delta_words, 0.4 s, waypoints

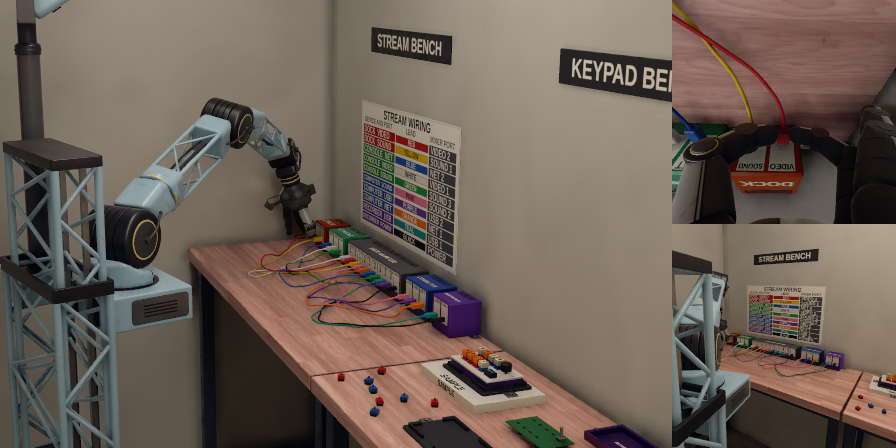R -82 774 3177, 28 95 11, -34 -1 94, 12, tips 0 -20 158, 30 106 171, 0 16 160, -30 95 176. Base. Camera 818, 0 23 97, 100 -1 0

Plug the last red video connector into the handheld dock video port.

R right 1 tipleft 1 open 4t500498500i500500500m500502499r500500500 B500500500
